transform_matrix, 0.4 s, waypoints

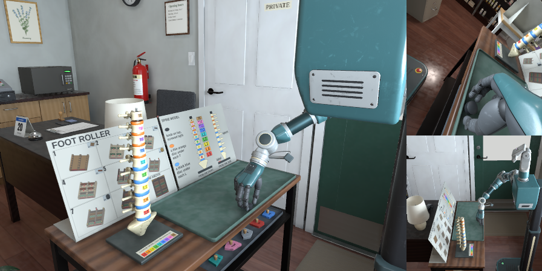R 358 -198 27, 1 0 -100, 13 99 0, 35, tips 15 22 124, 24 72 126, 6 72 125, -10 40 66, -21 39 60. Base. Camera -90 606 522, 61 -75 -27, -78 -63 -1
matrix: -0.991 0.134 0.006 0.358 0.134 0.991 0.002 -0.198 -0.006 0.003 -1.000 0.027; gripper: 0.035; thumb: 0.015 0.022 0.124; index: 0.024 0.072 0.126; middle: 0.006 0.072 0.125; ring: -0.010 0.040 0.066; little: -0.021 0.039 0.060
base: 0.000 0.000 0.000

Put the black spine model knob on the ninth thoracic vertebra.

matrix: -0.991 0.133 0.006 0.358 0.133 0.991 0.002 -0.198 -0.006 0.003 -1.000 0.027; gripper: 0.020; thumb: 0.015 0.030 0.125; index: 0.024 0.062 0.126; middle: 0.006 0.062 0.126; ring: -0.010 0.041 0.066; little: -0.022 0.039 0.059
